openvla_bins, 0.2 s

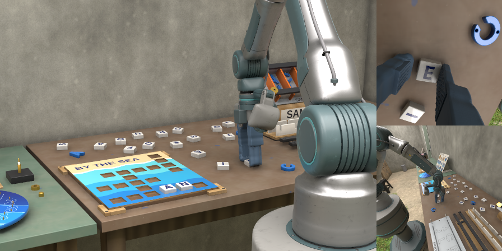R 171 90 1621, 6 99 10, 37 7 -93, 37. Base. Camera 528, 0 -97 -26

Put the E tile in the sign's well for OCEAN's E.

128 128 128 128 128 128 1 128 128 128
